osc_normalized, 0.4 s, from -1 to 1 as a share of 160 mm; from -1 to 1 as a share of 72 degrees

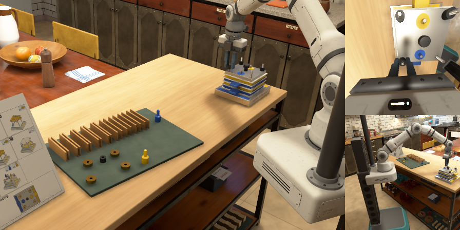R 724 -31 135, 0 0 -100, -84 -54 1, 19. Base. Camera -692 854 775, 80 -36 -48, -38 -92 5

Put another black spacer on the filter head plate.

[0.000, 0.000, -0.052, 0.000, 0.000, 0.000, 1.00, 0.000, 0.000, 0.000]
